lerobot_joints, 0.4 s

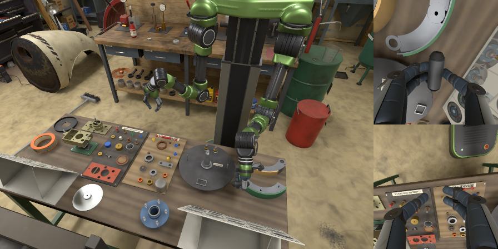R joints 36 -5 140 -33 -106 -143, 305 -455 172, 0 0 -100, 1 100 0, 27, tips 0 -23 145, 12 22 147, -12 22 147. L joints -14 19 94 -20 -78 -150, 623 127 91, 1 0 -100, 95 31 1, 21, tips 0 19 144, 12 -19 146, -12 -19 146. Torso joints 625. Base. Camera 1234 69 998, -69 -23 -68, -31 95 -1
{"right_j1.pos": 36.2, "right_j2.pos": -4.6, "right_j3.pos": 139.6, "right_j4.pos": -32.8, "right_j5.pos": -105.9, "right_j6.pos": -142.9, "right_grip.pos": 22, "right_thumb_x.pos": 0.0, "right_thumb_y.pos": -22.8, "right_thumb_z.pos": 145.2, "right_index_x.pos": 11.5, "right_index_y.pos": 21.9, "right_index_z.pos": 146.7, "right_middle_x.pos": -11.5, "right_middle_y.pos": 21.6, "right_middle_z.pos": 146.5, "left_j1.pos": -13.7, "left_j2.pos": 18.8, "left_j3.pos": 94.3, "left_j4.pos": -20.4, "left_j5.pos": -77.9, "left_j6.pos": -150.3, "left_grip.pos": 16, "left_thumb_x.pos": 0.0, "left_thumb_y.pos": 18.7, "left_thumb_z.pos": 144.5, "left_index_x.pos": 11.5, "left_index_y.pos": -19.1, "left_index_z.pos": 146.5, "left_middle_x.pos": -11.5, "left_middle_y.pos": -19.1, "left_middle_z.pos": 146.5, "t1.pos": 625.5, "forward.pos": 0.0, "left.pos": 0.0, "turn_left.pos": 0.0}

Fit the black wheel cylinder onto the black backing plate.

{"right_j1.pos": 36.2, "right_j2.pos": -4.6, "right_j3.pos": 139.5, "right_j4.pos": -32.8, "right_j5.pos": -105.9, "right_j6.pos": -142.8, "right_grip.pos": 22, "right_thumb_x.pos": 0.0, "right_thumb_y.pos": -22.4, "right_thumb_z.pos": 145.2, "right_index_x.pos": 11.5, "right_index_y.pos": 22.5, "right_index_z.pos": 146.7, "right_middle_x.pos": -11.5, "right_middle_y.pos": 21.7, "right_middle_z.pos": 146.5, "left_j1.pos": -25.6, "left_j2.pos": 23.6, "left_j3.pos": 89.1, "left_j4.pos": -20.4, "left_j5.pos": -77.8, "left_j6.pos": -149.8, "left_grip.pos": 5, "left_thumb_x.pos": 0.0, "left_thumb_y.pos": -1.4, "left_thumb_z.pos": 136.2, "left_index_x.pos": 11.5, "left_index_y.pos": -3.1, "left_index_z.pos": 140.5, "left_middle_x.pos": -11.5, "left_middle_y.pos": -2.6, "left_middle_z.pos": 140.5, "t1.pos": 625.6, "forward.pos": 0.0, "left.pos": 0.0, "turn_left.pos": 0.0}
